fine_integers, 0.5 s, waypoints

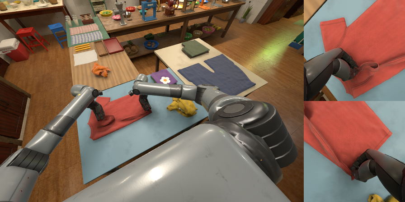R 443 -162 45, -76 -5 -65, 65 4 -76, 0, tips 16 47 120, 24 56 124, 6 57 125, -13 51 121. L 520 135 51, -76 1 -65, -65 1 76, 0, tips 16 -45 121, 24 -56 125, 6 -56 124, -13 -50 121. Base. Camera 113 -32 688, 49 -25 -83, -46 -89 0
44349,-16181,4483,-16606,-17698,8142,0,1580,4662,12034,2434,5643,12435,560,5685,12474,-1292,5108,12118,52028,13521,5105,16965,-17169,-7950,0,1567,-4460,12136,2433,-5643,12469,560,-5553,12412,-1285,-5023,12111,0,0,0

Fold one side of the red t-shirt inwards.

44756,-16149,4233,-16446,-17390,8422,0,2078,6792,10845,2347,3968,11701,560,4639,11942,-1304,5134,12118,52194,13543,4124,16749,-16847,-8174,69,2100,-6887,10805,2234,-3652,11567,560,-4755,12010,-1293,-5016,12113,3,0,3
